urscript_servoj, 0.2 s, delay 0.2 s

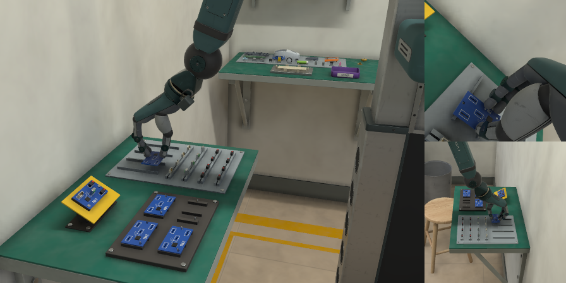R joints 91 60 100 -17 0, 62 -582 41, 0 0 -100, -2 -100 0, 22, tips 15 25 125, 21 60 126, 4 64 125. Torso joints 755. Base. Camera 810 -253 427, -88 -23 -41, -25 97 0
servoj([1.5928, 1.0523, 1.7438, -0.3005, -0.0040])
rq_move(197)
set_thumb([0.015, 0.025, 0.125])
set_index([0.021, 0.060, 0.126])
set_middle([0.004, 0.064, 0.125])
set_torso([0.755])
set_base([0.000, 0.000, 0.0000])

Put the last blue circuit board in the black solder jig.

servoj([1.5825, 0.9568, 1.7713, -0.1814, -0.1167])
rq_move(237)
set_thumb([0.016, 0.033, 0.123])
set_index([0.021, 0.055, 0.124])
set_middle([0.004, 0.062, 0.124])
set_base([0.000, 0.000, 0.0004])
